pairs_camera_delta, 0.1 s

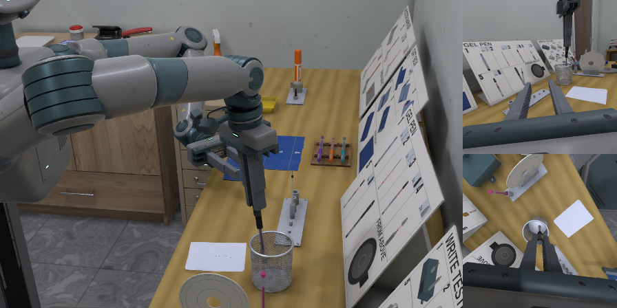R 48 91 1202, 13 89 44, -55 -31 78, 13. L 29 39 1496, 55 37 -75, -83 28 -47, 40. Base. Camera 828, -4 -89 -46

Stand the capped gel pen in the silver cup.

R: position x=-8 y=+24 z=+12 rotation rx=+0.3 ry=+0.7 rz=-1.6 grip=-6 | L: position x=+0 y=+0 z=+0 rotation rx=-0.1 ry=+0.1 rz=+0.0 | base forward=+0 left=+0 turn_left=+0.0
